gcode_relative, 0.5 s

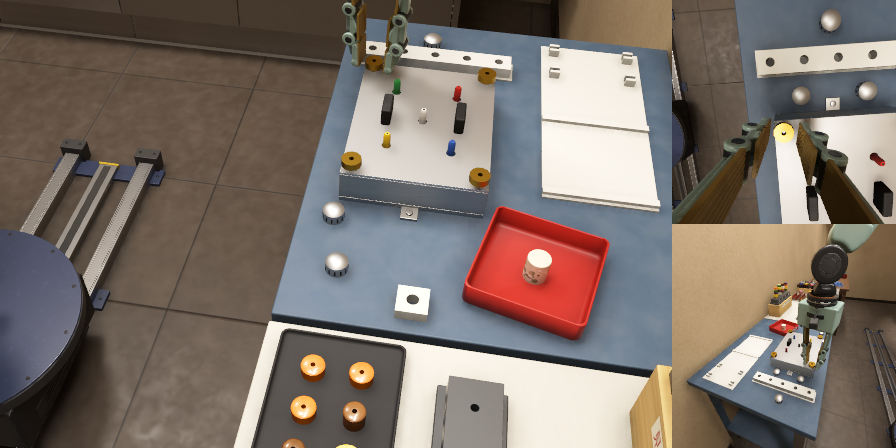R 817 176 82, 0 0 -100, 98 -21 0, 38. Camera 916 -806 782, -10 66 -74, 99 17 1

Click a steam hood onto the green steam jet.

G91 G1 X21.6 Y29.9 Z17.9 A0.0 B-0.3 C6.3 S41.8
